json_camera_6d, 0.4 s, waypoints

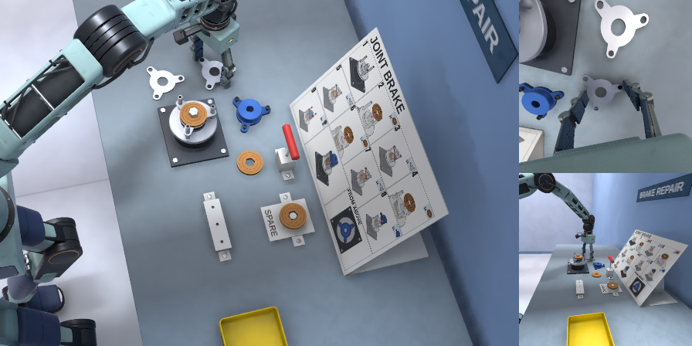R -110 -247 1822, -9 42 90, -70 -67 24, 79. Base. Camera 2384, 9 -43 -90
{"arm": {"position": [-0.110, -0.247, 1.822], "rotation": [-0.705, 0.612, -0.358, -0.703, -0.670, 0.239], "gripper": 0.079}, "base": [0.000, 0.000, 0.000]}

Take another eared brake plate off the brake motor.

{"arm": {"position": [-0.111, -0.245, 1.826], "rotation": [-0.705, 0.613, -0.356, -0.703, -0.670, 0.240], "gripper": 0.068}, "base": [0.000, 0.000, 0.000]}
